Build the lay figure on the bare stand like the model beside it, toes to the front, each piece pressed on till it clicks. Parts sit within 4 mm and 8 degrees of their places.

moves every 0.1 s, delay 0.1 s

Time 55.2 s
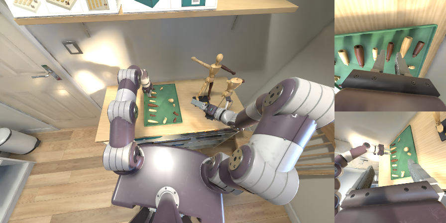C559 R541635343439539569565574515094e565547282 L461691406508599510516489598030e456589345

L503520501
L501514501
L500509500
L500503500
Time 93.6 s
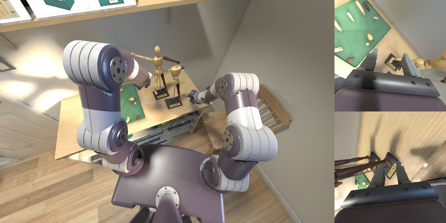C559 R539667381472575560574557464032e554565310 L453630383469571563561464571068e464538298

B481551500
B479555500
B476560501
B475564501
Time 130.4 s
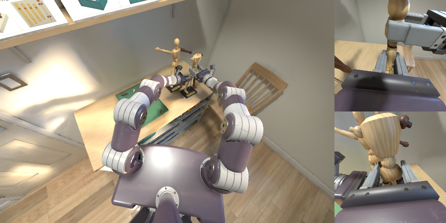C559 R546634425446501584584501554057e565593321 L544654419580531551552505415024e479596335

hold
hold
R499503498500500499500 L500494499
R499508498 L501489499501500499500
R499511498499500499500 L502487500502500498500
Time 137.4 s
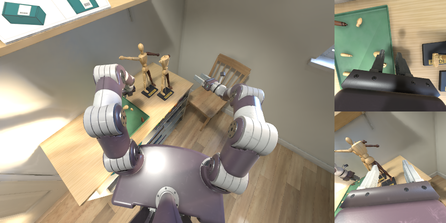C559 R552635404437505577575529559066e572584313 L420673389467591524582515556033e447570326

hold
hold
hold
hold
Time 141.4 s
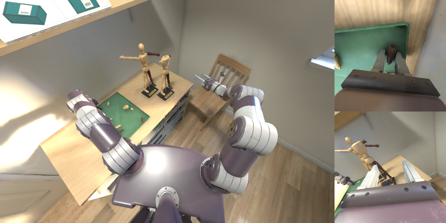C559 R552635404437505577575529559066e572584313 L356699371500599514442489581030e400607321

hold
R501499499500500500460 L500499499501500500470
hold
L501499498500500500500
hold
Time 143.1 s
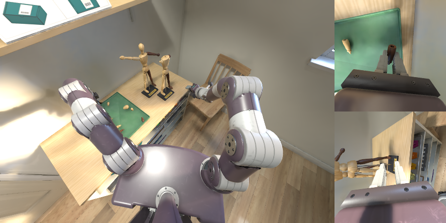C559 R537655390466559573563572471026e554565306 L363681374491598515451482586019e408586322

R500500497
L501499499
hold
hold
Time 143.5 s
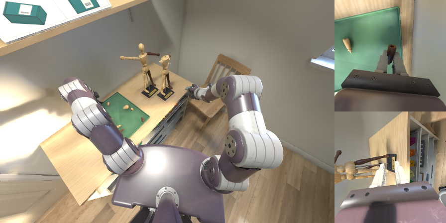C559 R536655389468561572561572467026e553564305 L364680375491598515452482586019e409586322

B500500501
B500500509
B499499524
L501499498501500500500 B498498540
L500499498 B497497555
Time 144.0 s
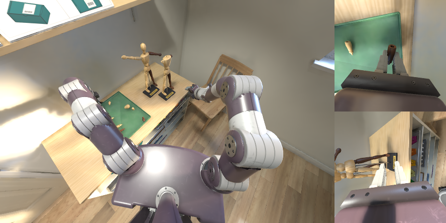C559 R536655389468561572561572467026e552564306 L364680375491598515452482586019e408586320

B497496565
B497496571
B497496571
B497496566
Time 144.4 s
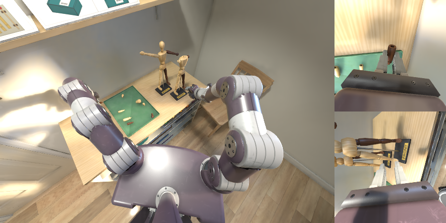C559 R536655389468561572562571467026e552564307 L364681374491598516452482586019e407585319

B497497557
B498498543
B499499528
B500499513
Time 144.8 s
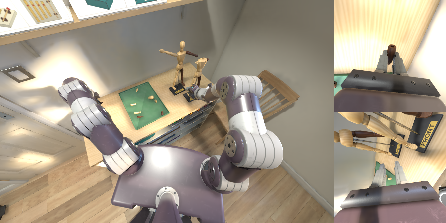C559 R536655389468561572562571467026e553564306 L364681375491598516452482586019e409585322

B501501513
B504502525
B506503543
L499499499500500500500 B508504558
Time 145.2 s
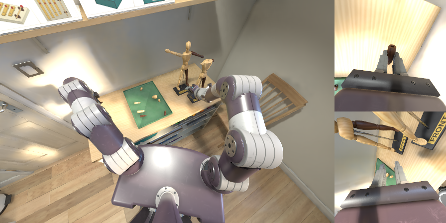C559 R536655389468561572561572467026e552564306 L364680375491598516452482586019e408586322

L500499499 B509505566
B510506570
B509506569
B508505565
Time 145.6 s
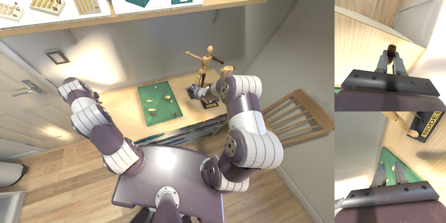C559 R536655389468561572562571467026e551564307 L364681374491598516452482586019e407586320

B507504554
B506503541
B503502524
hold
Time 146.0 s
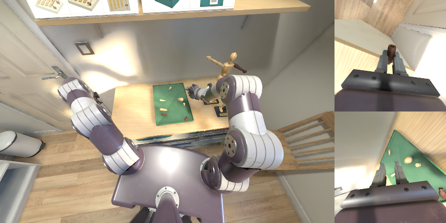C559 R536655389468561572562571467026e553564306 L364681374491598516452482586019e408585321

hold
hold
hold
hold
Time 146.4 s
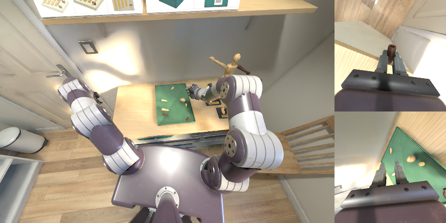C559 R536655389468561572561572467026e553564306 L364680374491598516452482586019e409585322

R493508499494505500500
R485518498487511500500
R476526496480518500500
R469531491476524500500
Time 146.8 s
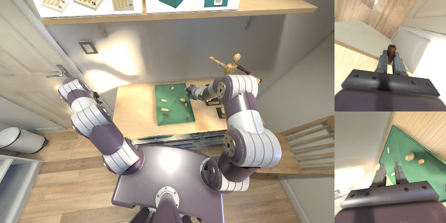C559 R533659389473567569559568456026e549565307 L364680375491598516452482586019e409585322

R462533484473529500500
R458532475472532501500
R456528467472533501500
R454525460473532500500
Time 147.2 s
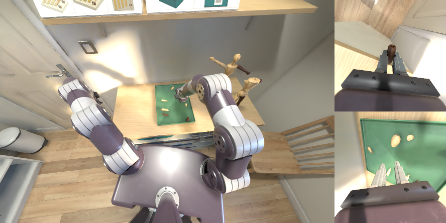C559 R518672383495589545533544417026e534569312 L364681374491598516452482586019e409585321

R457519459475527500500
R461515461478523500500
R470512469483517500500
R479511477488511499500
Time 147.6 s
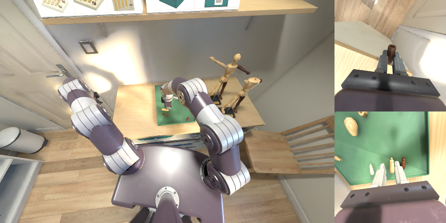C559 R502680369507599514498515401026e520578314 L364681374491598516452482586019e409585321

R490514487493506500500
R498516495
R502511499
R502504499
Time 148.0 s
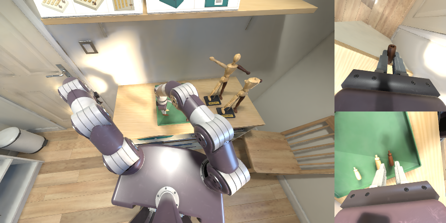C559 R494687361509600498483500401026e515585316 L364680374491598516452482586019e409585321

hold
hold
hold
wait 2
R504503498
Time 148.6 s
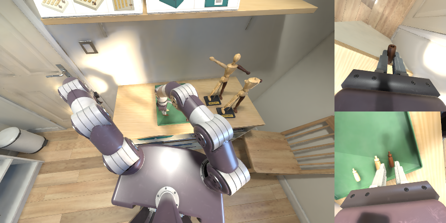C559 R494688361508600498483500401026e515585316 L364680374491598516452482586019e409585321

R507507496
R506512496
R503514498
R502516499
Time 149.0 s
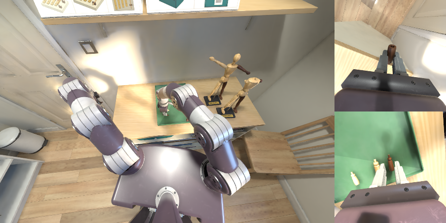C559 R496692360508600498483500401026e515587317 L364680374491598516452482586019e409585321

R502516499
R502512499
R502508498
hold
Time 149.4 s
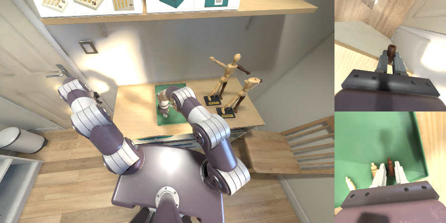C559 R496698360508600498483499401026e515591318 L364681374491598516452482586019e409585321

hold
R501500499
hold
R501500499500500501473
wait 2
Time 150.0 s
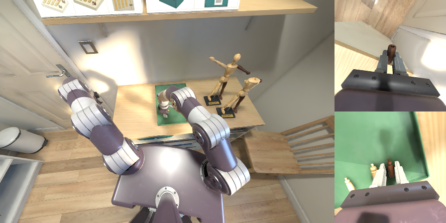C559 R496699360508600498483499401018e515592318 L364680374491598516452482586019e409585322

hold
R501498499 L503499499
R501488499 L513499501499499498500
R500477500501500500500 L525500504498497496500
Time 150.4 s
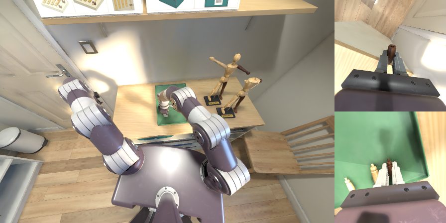C559 R496699360508600498483499401014e515592318 L365681374491598516452482586019e410585321

R498475506504498501500 L540501506497495494500
R496481514507495501500 L551502507496494493500
R493489528514490503500 L558502507496493492500
R488494540520485505500 L561502507495492492500
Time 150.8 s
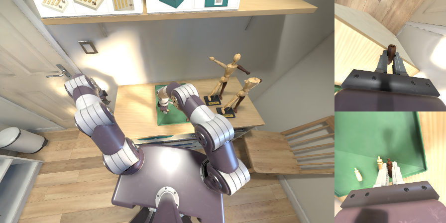C559 R495690365506600506488506401014e516586317 L382682378498599510444490582019e415583325

R482497547525480507500 L564502507495492492500
R478497549528477509500 L564501507495492493500
R475496548529475510500 L564500505495492493500
R474493543530474511500 L564499504496492494500
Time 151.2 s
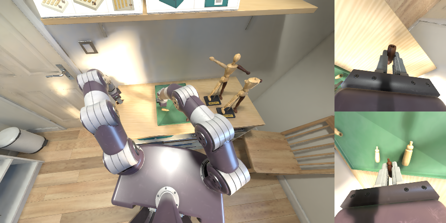C559 R487689384489592539514540409014e517588317 L408683381507600504434502575019e426580329

R474490537530474512500 L564498502496492495500
R476488530529474512500 L563497502496493495500
R479486522526477512500e511521512 L561496501497493495500e515500505
R482486514523480511500 L558496501497493496500
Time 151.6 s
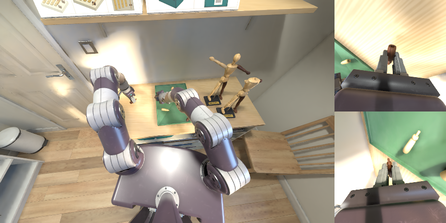C559 R478686398462570560532571437014e520595320 L430683382512599500428509568019e438578332

R485487505518484510500 L550496500498493497500
R486489497513488508500 L542496500499494498500
R487493490507493505500 L532496499499496498500
R488496486503497502500 L522497498499497499500
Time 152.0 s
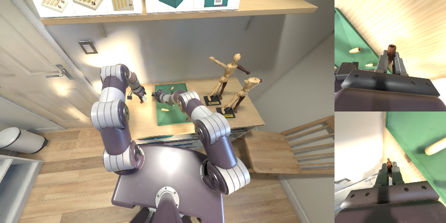C559 R469681401438546564532589467014e522602322 L453681383516599498421514560019e448576333

R493498489 L512498499
hold
hold
L501499499
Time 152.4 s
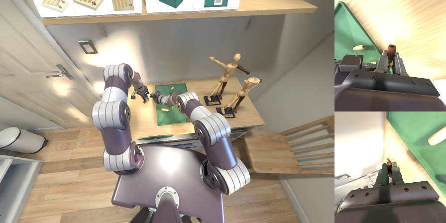C559 R467681398437544564532590469014e521601321 L457681383517598498420515558019e451576333

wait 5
L500499499
hold
hold
hold
R498498495500499500500
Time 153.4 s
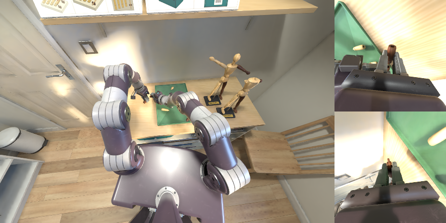C559 R467681398437544564532590469014e521601321 L457681383517598498420515558019e451576333

R496497492500498501500
R496497492
R497498494
R498499496
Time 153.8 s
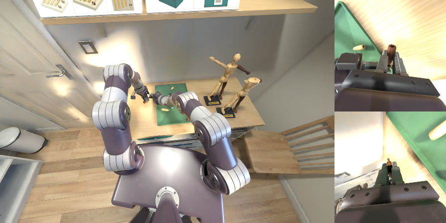C559 R466681396436544563531590469014e520600320 L457681383517599498420515558019e451576333

R498499496
R498498495
R498498495
hold
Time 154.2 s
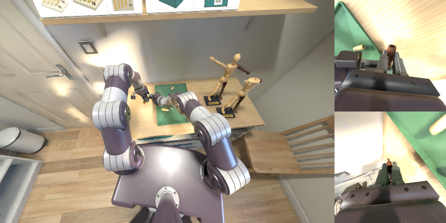C559 R464680394436544563531590469014e520600320 L457681383517599498420515558019e451576333

R500499498
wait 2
R499498496499499500500 L502499500501500499500
R498498494499498501500 L504500502502500498500
R496497493 L505500504
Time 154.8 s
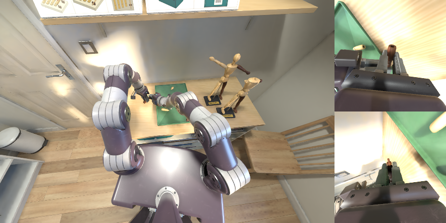C559 R464680394435544562532590469014e519600319 L457681383517598498420515558019e451576333

R495498492500497501500 L505499506503499499500
hold
hold
R497498495499498501500 L503499503502500499500
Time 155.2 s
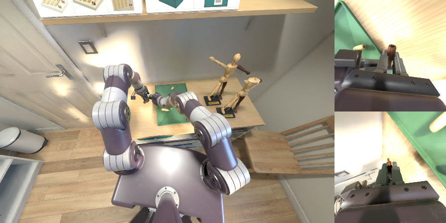C559 R464680394435544562532590469014e519599319 L457681383518598498420516558019e451576333

R498498497499499501500 L501498501501500500500
R499499497500500501500
R499499497
hold
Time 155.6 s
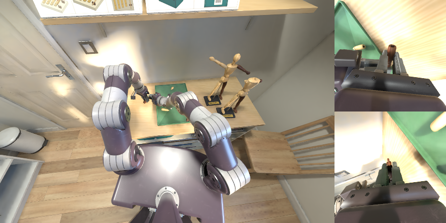C559 R464680394435544562531590469014e519600319 L457681383518598498420516558019e451576333

hold
R500499499 L501499499500500500500
R501499500500500500500 L500499497
R502499501 L500499497
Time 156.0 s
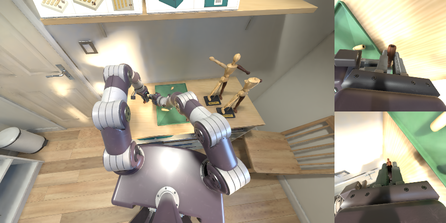C559 R464680394435544562531590469014e519600319 L457681383517598498420515558019e451576333

hold
hold
R502499500500501500512
hold
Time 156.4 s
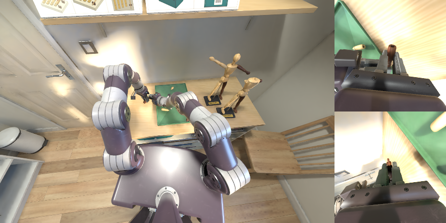C559 R464680394435544562532590469014e519600319 L457681383518598498420515558019e451576333

hold
hold
R504496496
R511491489
R516491482498499499500
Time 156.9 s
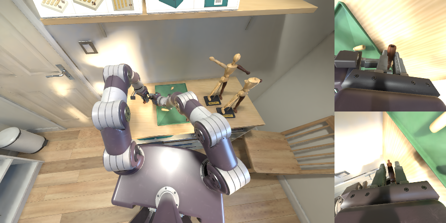C559 R464680394435544562531590469026e520599319 L457681382518598498420516558019e451575333

R515496476494497499500
R513505468488495497500
R513516458481493494500
R518524450476491489500
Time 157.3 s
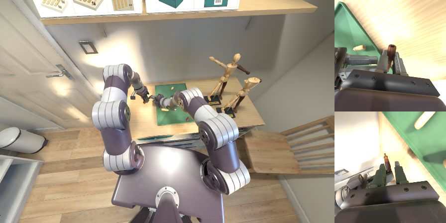C559 R470679384434550556534586463026e523591318 L456681382518598498420516558019e451575333

R526529446473491485500
R534527449475492481500
R540523456480494478500
R544516467487495477500
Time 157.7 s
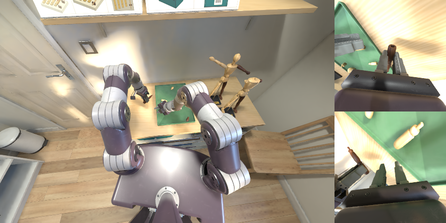C559 R480690364442577526554561442026e525583319 L456681382518598498420516558019e451576333

R547509476493495476500
R552501484499494475500
R558492489505493473500
R562486491509491473500
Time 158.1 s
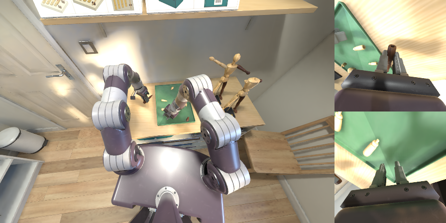C559 R499694353470594513574532441026e526575319 L456681382518598498420516558019e451576333

R564483490511490473500
R561484487510492476500
R555486486509494479500
R544489489508496484500
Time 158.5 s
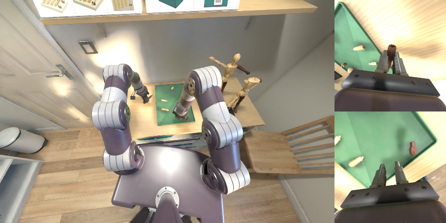C559 R520688351498597523587513453026e529565316 L456681382518598498420516558019e451576333

R531494493507498489500
R519502496505499494500
R509511498 L500499499
R503513499
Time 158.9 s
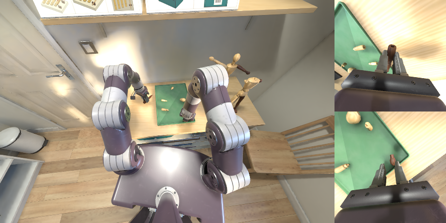C559 R536684347515593533591500458026e531563314 L456681383518598498420516558019e451576333

R501507499
hold
hold
hold
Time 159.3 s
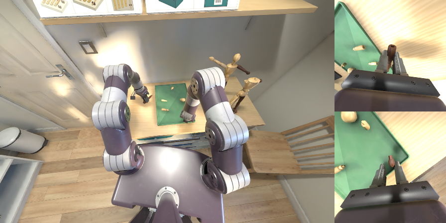C559 R537688347516593534591500458026e531566316 L456681382518598498420516558019e451575333

hold
R504508502
R507517505
R507521506
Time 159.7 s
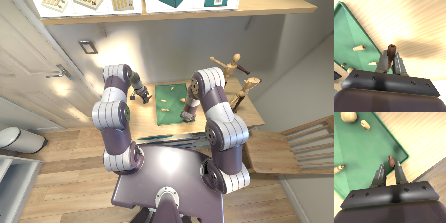C559 R538689348516593534591500458026e531567317 L456681383518598498420516558019e451576333

R505519506
R503514505
R501508502500500501500
hold
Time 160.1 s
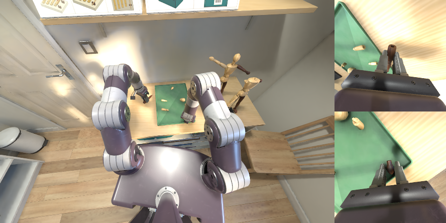C559 R540697351516593534591500458026e532575321 L456681382518598498420516558019e451575333

hold
hold
R501500499
R501499499
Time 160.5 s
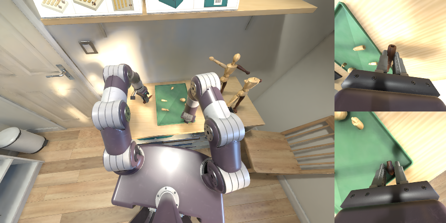C559 R540698351516593534591500458027e533576321 L456681383518598498420516558019e451576333

hold
hold
hold
R500499499501500500473
hold
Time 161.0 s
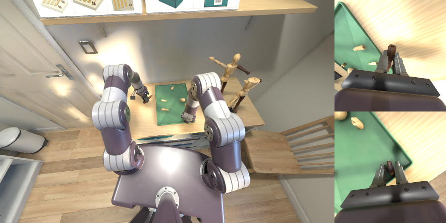C559 R540698351516593534591500458026e533575321 L456681382518598498420516558019e451575333

hold
hold
R501493499 L504498498501504500500
R500481498 L509497497502511500500
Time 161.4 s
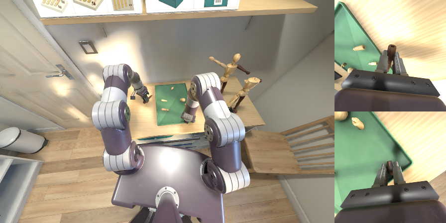C559 R540698351516593534591500458019e533575321 L456681382518598498420516558019e451575333

R499474497498498500500 L516496495504520500500
R499476495496494499500 L522495493506527499500
R495480495493486500500 L527494492508533498500
R486483496489476503500 L531493491509538498500
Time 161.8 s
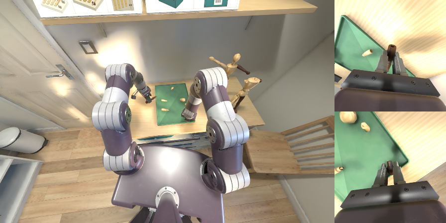C559 R539689350515593533592499462019e534567317 L462680381518598498438512577019e454574332

R480483496487466505500 L533492490510540499500
R476482494488459508500 L533492490510541499500
R477480492490456510500 L532492491511541499500
R478479490493456512500 L532492490511541499500
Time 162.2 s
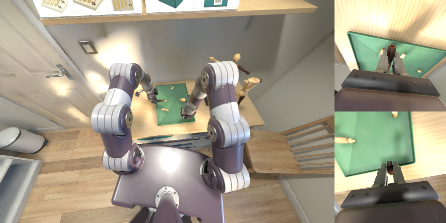C559 R530681348494598518599504513019e537560315 L477677377519598501497499600019e461570328

R479480493497462513500 L530491490512539500500
R479483500502471513500 L528491491511535500500
R480486506506480512500 L524493492510531500500
R481488511507487510500 L521494494508526500500
